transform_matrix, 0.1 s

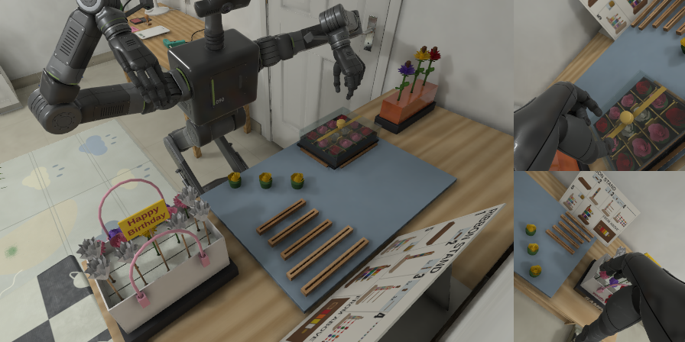R 295 -324 354, 0 0 -100, 99 11 0, 96, tips 15 -12 123, 21 106 124, 4 106 125, -13 107 122, -28 104 102. L 438 229 195, 0 1 -100, -98 20 1, 22, tips 15 -21 124, 15 -73 125, 6 -44 74, -10 -40 66, -22 -39 60. Base. Camera 1020 -546 723, -60 42 -67, 62 78 -6
right matrix: -0.105 0.994 0.002 0.295 0.994 0.105 -0.002 -0.324 -0.002 0.002 -1.000 0.354; gripper: 0.096; thumb: 0.015 -0.012 0.123; index: 0.021 0.106 0.124; middle: 0.004 0.106 0.125; ring: -0.013 0.107 0.122; little: -0.028 0.104 0.102
left matrix: -0.201 -0.980 -0.004 0.438 -0.980 0.201 0.006 0.229 -0.006 0.005 -1.000 0.195; gripper: 0.022; thumb: 0.015 -0.021 0.124; index: 0.015 -0.073 0.125; middle: 0.006 -0.044 0.074; ring: -0.010 -0.040 0.066; little: -0.022 -0.039 0.060
base: 0.000 0.000 0.000

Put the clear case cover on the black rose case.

right matrix: -0.106 0.994 0.002 0.295 0.994 0.106 -0.001 -0.324 -0.002 0.002 -1.000 0.355
left matrix: -0.202 -0.979 -0.006 0.435 -0.979 0.202 0.008 0.231 -0.006 0.008 -1.000 0.197; thumb: 0.015 -0.020 0.124; little: -0.021 -0.039 0.060
